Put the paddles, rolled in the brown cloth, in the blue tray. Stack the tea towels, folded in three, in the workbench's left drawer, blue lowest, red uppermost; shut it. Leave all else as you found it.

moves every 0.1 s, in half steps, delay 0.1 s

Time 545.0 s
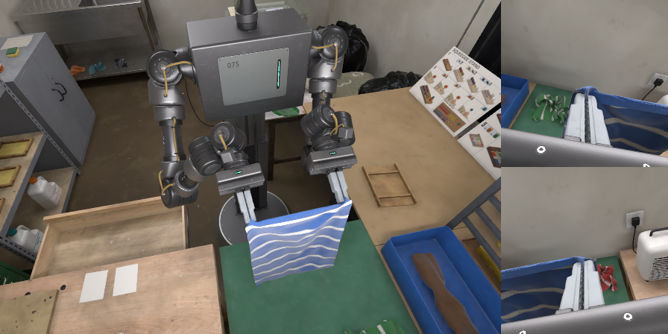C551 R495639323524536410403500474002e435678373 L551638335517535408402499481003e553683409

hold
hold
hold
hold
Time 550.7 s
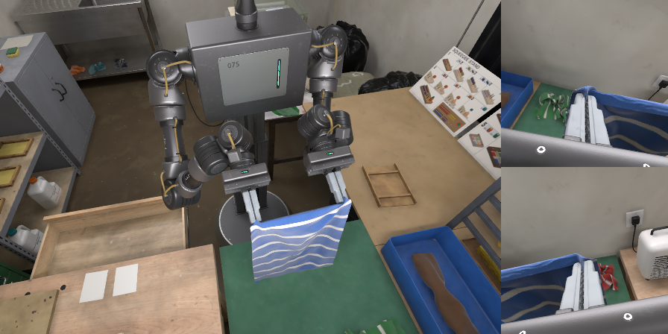C551 R499639323523536410403500476002e438676371 L551639336522536409403500476002e555682409

L507500504 B488500537
B485499544
R500498500 B483499551
R501498503 B482499556
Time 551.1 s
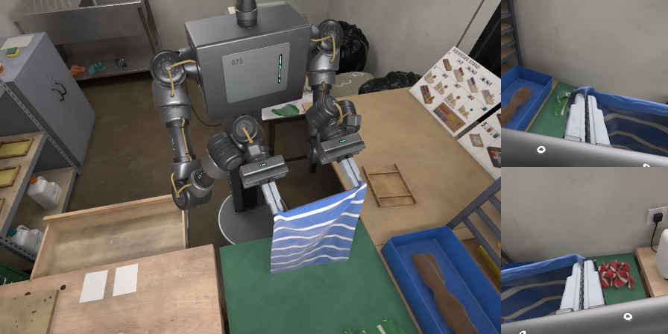C551 R516639331534536413407500463002e451676371 L567639351533536413407500464002e561682426

L503500503 B480499561
B478499566
B476498572
R499498502 B476498576
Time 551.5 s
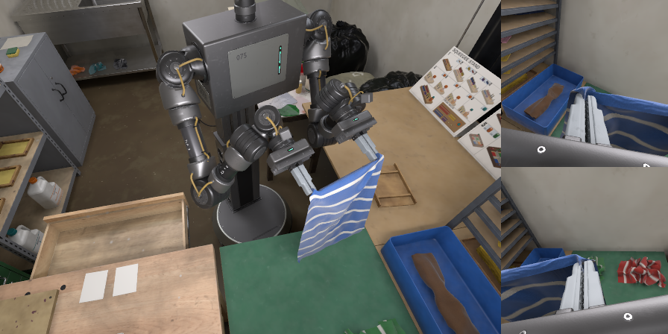C551 R536639345548536420414500449002e464676373 L582639372547536419414500449002e564682443

L501498506 B475498576
B474498579
B473498582
B473498583
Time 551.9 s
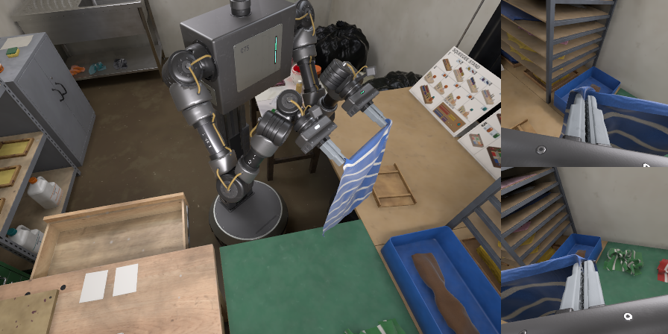C551 R563639373567536435431500428002e488676381 L601639411567536435430500428002e563682479

B473498583
B473498582
B473498581
B474498579
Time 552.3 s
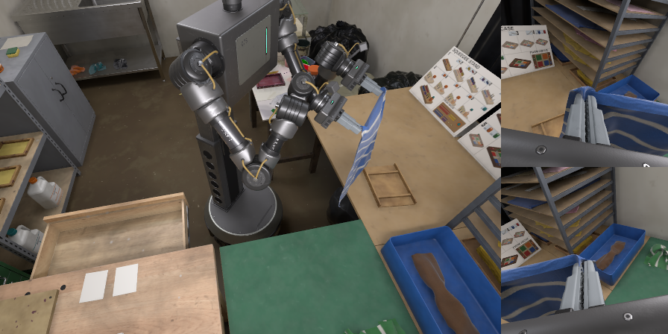C551 R579639401580536452448500414002e502676391 L607639447579536451448500415002e557682500

B475498576
B476498572
B478498567
B480498562
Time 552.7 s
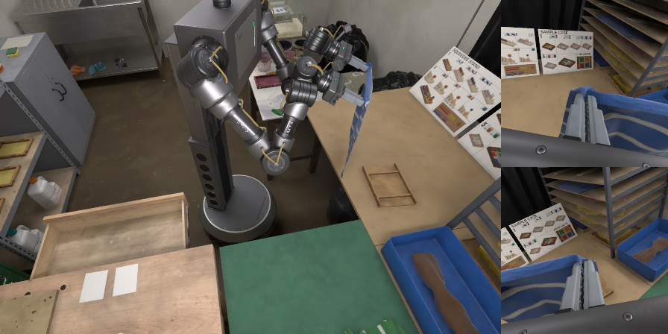C551 R588639433589536472470500405002e516676406 L605638485589536471469500405002e544682525

B481498557
L502500498 B483499552
R499500496 L500500498 B485499545
B487499539
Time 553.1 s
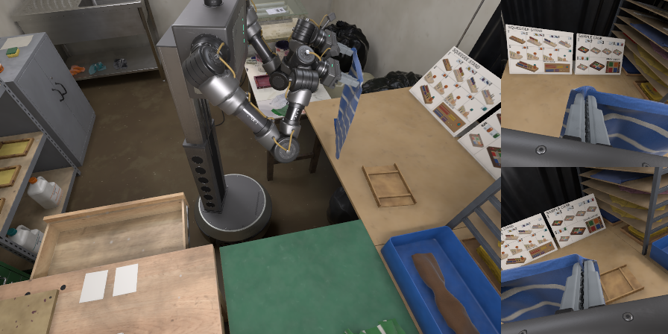C551 R590639461593536490489500401002e525676421 L596638515593536489488500401002e528682544

R500500496 B489499533
B492499526
L502500498 B495499518
R502502494 B497499510
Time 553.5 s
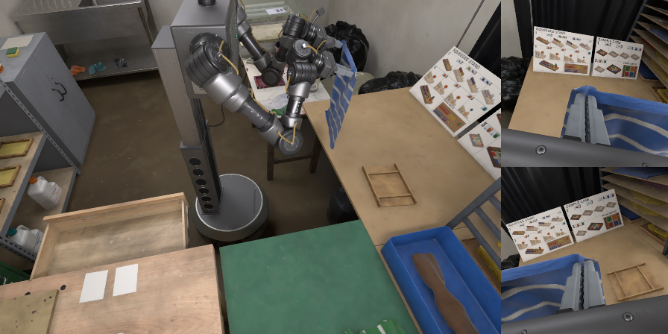C551 R589638473593536498497500400002e527676427 L591638527593536497497500400002e521682550

R502502494 B497499504
B492499501
B483499500
L492496502 B473499498
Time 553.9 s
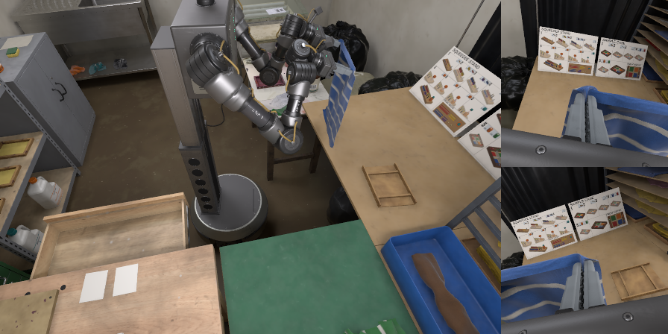C551 R588639476593537500500500400002e525676429 L588639530593537499499500400002e516682552

B464500495
B456500493
B449500495
B444500496
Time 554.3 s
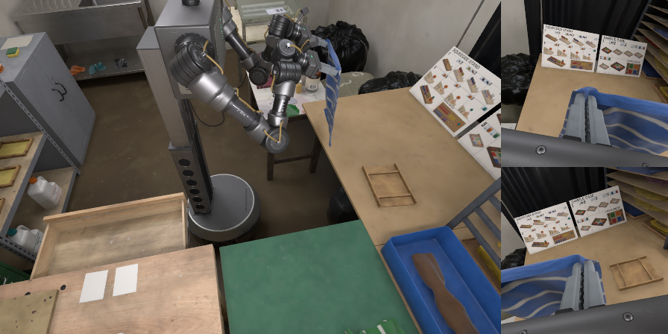C551 R570639476593536500500500400002e506676429 L571639530593536499499500400002e498682551

B438500496
B435501496
B431501496
B431501498
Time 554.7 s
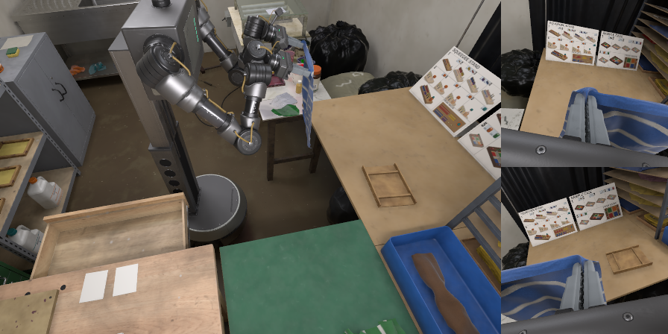C551 R543639476593536499499500400002e477676428 L544639530593536499499500400002e470682551

B431501499
B434501499
B437501499
B442501500
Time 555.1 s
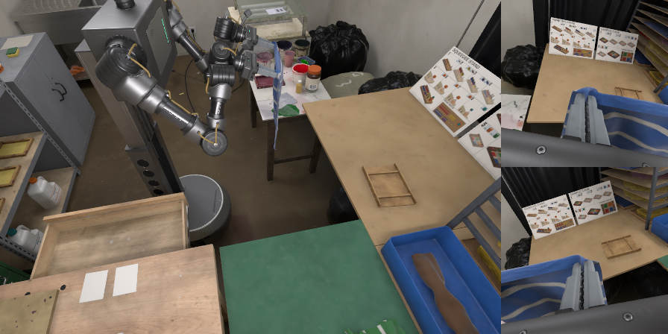C551 R513639476593536499499500400002e448676428 L513638529593536498498500400002e441682551

B448501501
B455501502
B464500502
B472500502
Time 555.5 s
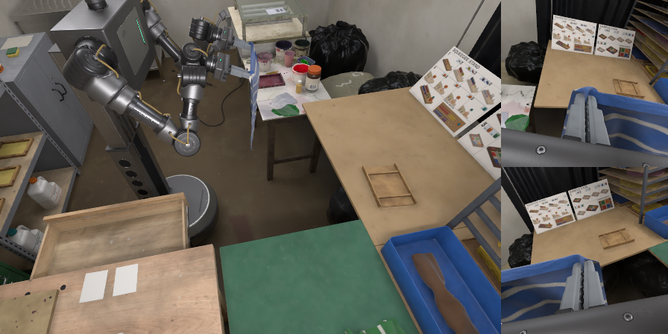C551 R492638476593536499499500400002e432676429 L493638529593536498498500400002e425682552

B482500500
B490500500
B497500498
B501500492
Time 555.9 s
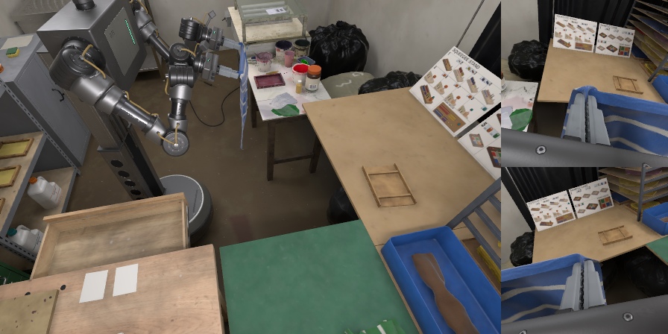C551 R484638476593536499499500400002e423676429 L485638530593536498498500400002e416682552

B501500484
B500500476
R496498496 L498498498 B500500468
B500500461
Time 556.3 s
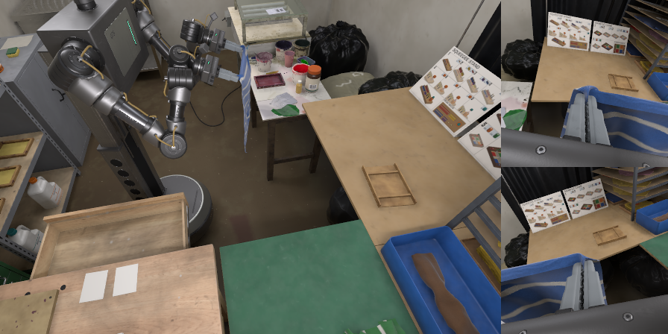C551 R483639468593536494493500400002e417676424 L487639522593536493493500400002e419682547

B500500454
R502500496 B500500448
L500500500500500500500 B500500441
R497500496502502500500 B500501437
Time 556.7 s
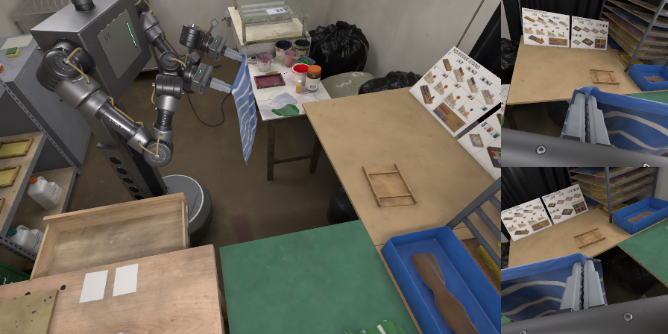C551 R476639448591536480479500402002e404676413 L488639500591536480478500402002e424682534

B500501431
B500501426
B500501423
L500500500 B500501421
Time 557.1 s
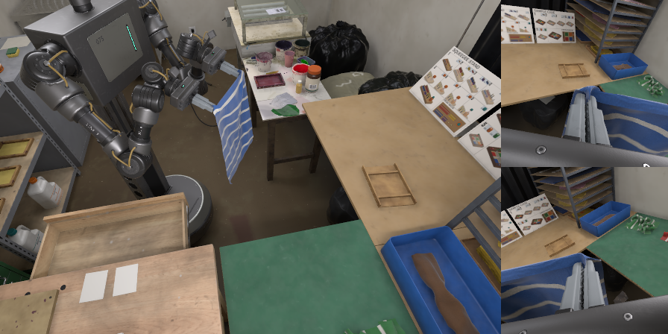C551 R463639424586536464461501408002e388676404 L484639474586536463460500408002e428682521

B500501418
B500501417
L498498501 B500501418
B500501418
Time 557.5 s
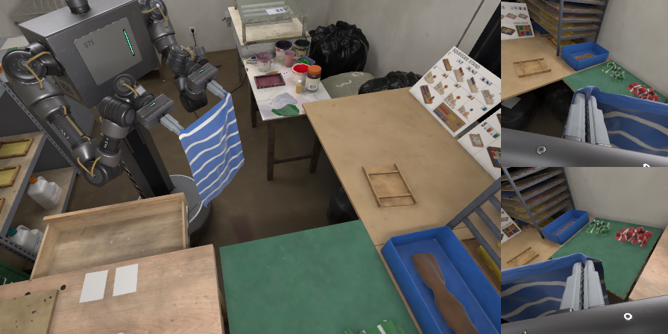C551 R439639397574536444440501420002e362676396 L472639440574536443439500421002e429682499

B500501418
B500501420
B501501421
B501501425
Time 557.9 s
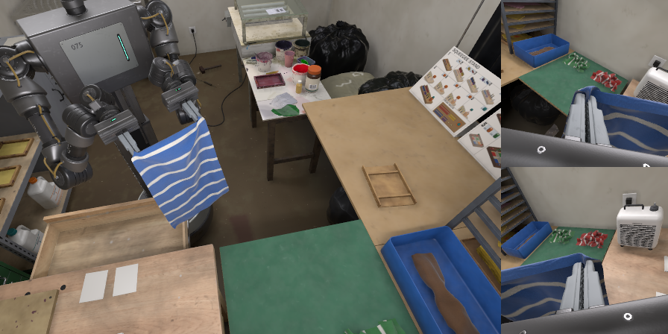C551 R409639377558536427422501438002e334676395 L452639410558536427421500438002e425682478

B500501428
B500501433
B501501439
B501501445
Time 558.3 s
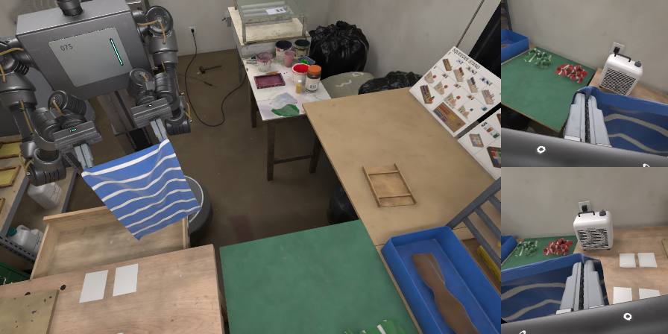C551 R379639365541536416410501456002e310676400 L428639388540536416410500457002e417682461

L504500502 B500501450
R503500499 B500501456
B501501464
L503500503 B501501471
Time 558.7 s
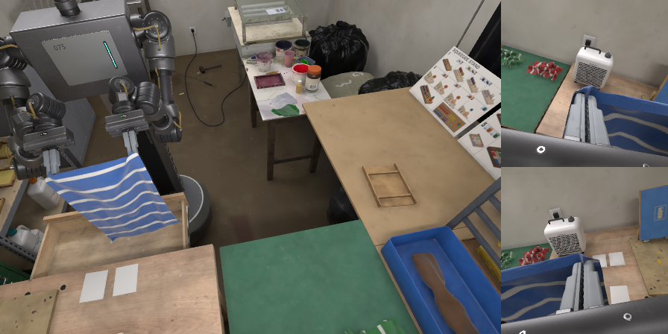C551 R356639361526536411404501472002e292676407 L407639376526536410404500472002e408682448

B500501479
R502498500 B500501487
R503498503 L505498503 B501501495
hold
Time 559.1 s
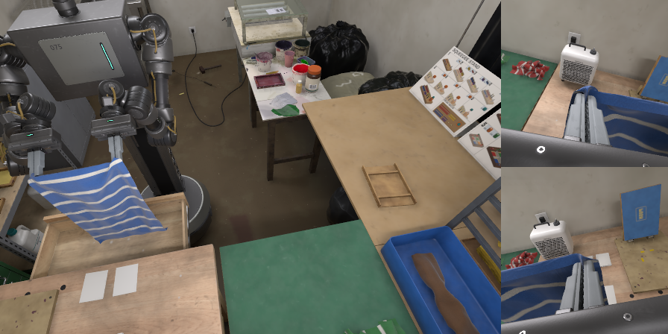C551 R348639361521536409403501477002e287676409 L400639373521536409403500478002e405682446

hold
hold
hold
hold
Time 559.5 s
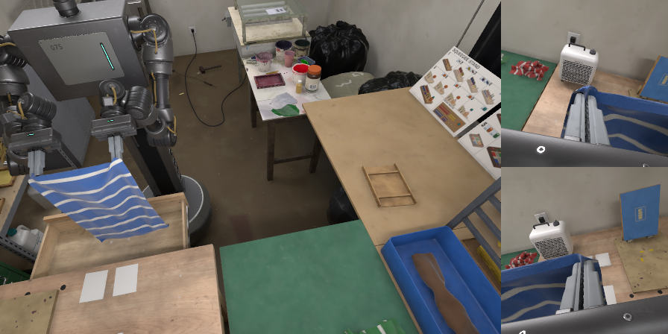C551 R348639361521536409403501478002e288676409 L401639373521536409402500478002e405682446

L500500500
hold
hold
hold
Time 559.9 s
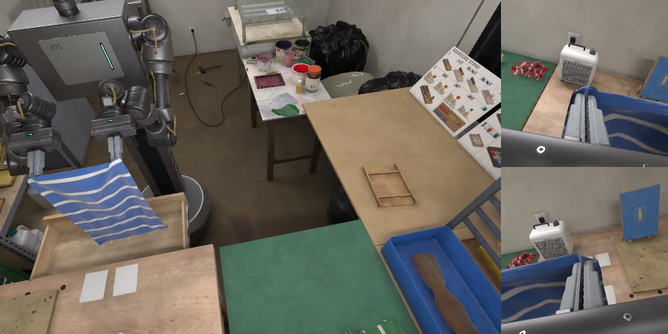C551 R348639361521536409403501478002e288676409 L400639372521536409402500478002e405682445

R500500500 B500500500
hold
hold
L500500500
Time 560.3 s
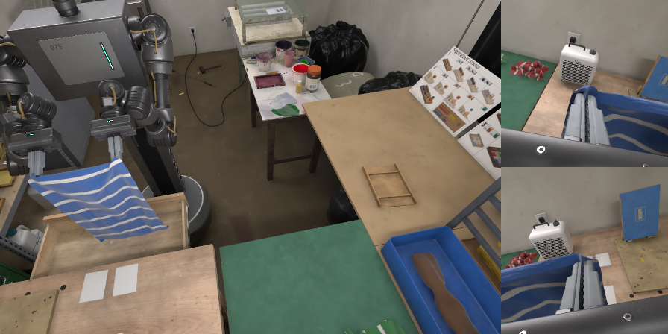C551 R348639361521536409403501478002e288676409 L400639372521536409402500478002e405682445

hold
hold
hold
hold
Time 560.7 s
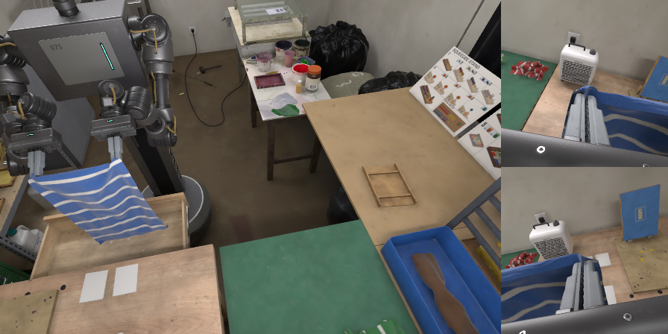C551 R348639361521536409403501478002e288676409 L400639372521536409403500478002e405682445

R497522493504500501500 L500522492504500501500
R495544485510502502500 L500544484510502502500
R494552480512502503500 L499554479512502503500
R494552480512502503500 L499554477512502503500
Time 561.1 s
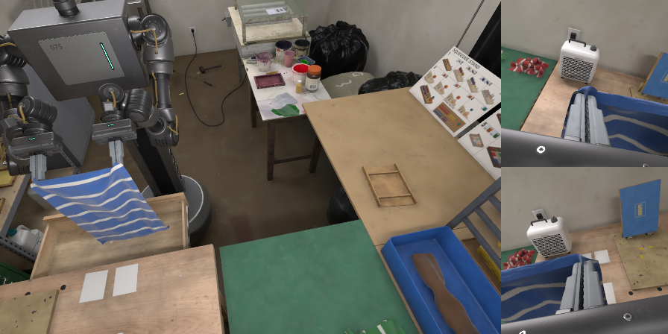C551 R348645359520541411402501478002e285678411 L400645370520540411402500479002e409683447

R494554480512502503500 L499552479512502501500
R494554482512502503500 L501554480512502503500
R494554482510502502500 L499554479512502503500
R494552480510502502500 L499552479512502503500
